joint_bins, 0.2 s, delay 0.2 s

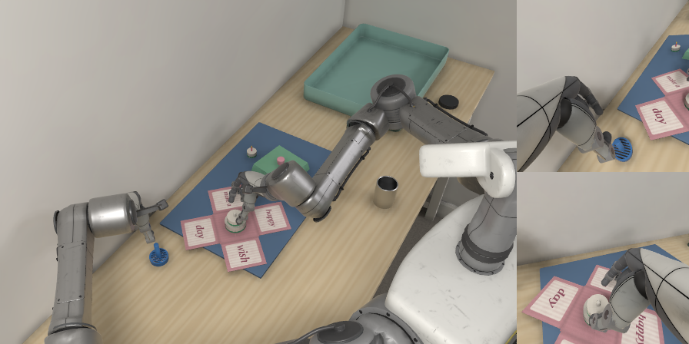R joints 75 38 -90 122 28 -87 145, 608 17 868, 21 39 -90, 88 -47 0, 35, tips 13 14 134, 16 85 135, 7 46 76, -11 43 68. L joints 53 62 -44 89 -99 57 -161, 674 223 908, -8 -24 -97, -95 31 0, 19, tips 16 -26 122, 17 -75 123, 7 -47 81, -11 -43 72. Torso joints 642. Base. Camera -59 542 1850, 52 -47 -71, -68 -74 -1

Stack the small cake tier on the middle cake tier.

126 143 131 120 131 136 125 81 128 128 128 128 128 128 128 128 128 128 128 128 128 128 128 128 128 128 128 47 128 128 128 128 128 128 128 128 128 128 128 128 127 128 128 128
